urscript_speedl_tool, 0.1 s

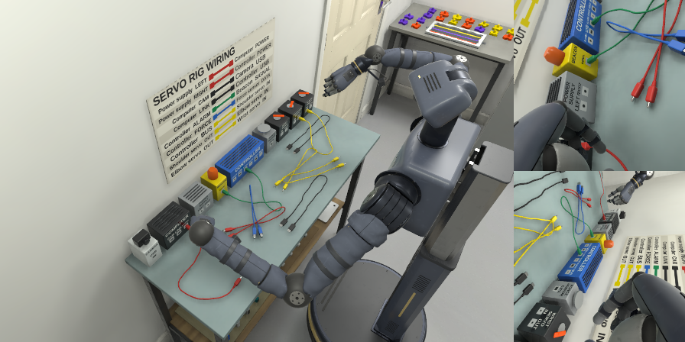R 287 900 1280, -53 75 40, -59 2 -80, 9, tips 15 30 124, 15 64 126, 6 43 74, -10 40 66, -21 38 59. L -176 1089 708, -25 97 2, -10 -1 -99, 9, tips 15 -30 124, 16 -64 126, 6 -43 72, -10 -39 64, -22 -40 57. Base. Camera 1172, 0 73 68, 100 0 0

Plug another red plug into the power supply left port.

speedl(in_tool([0.000, 0.000, 0.000, 0.00, 0.00, 0.00]), a=5) # right
rq_move(230) # right
set_thumb([0.000, 0.000, 0.000]) # right
set_index([0.000, 0.000, 0.000]) # right
set_middle([0.000, 0.000, 0.000]) # right
set_ring([0.000, 0.000, 0.000]) # right
set_little([0.000, 0.000, 0.000]) # right
speedl(in_tool([0.072, 0.118, -0.014, -0.10, 0.66, -0.88]), a=5) # left
rq_move(233) # left
set_thumb([0.000, 0.000, 0.000]) # left
set_index([0.000, 0.000, 0.000]) # left
set_middle([-0.001, -0.001, 0.010]) # left
set_ring([0.000, 0.000, 0.000]) # left
set_little([-0.002, 0.001, 0.015]) # left
set_base([0.000, 0.000, 0.00])
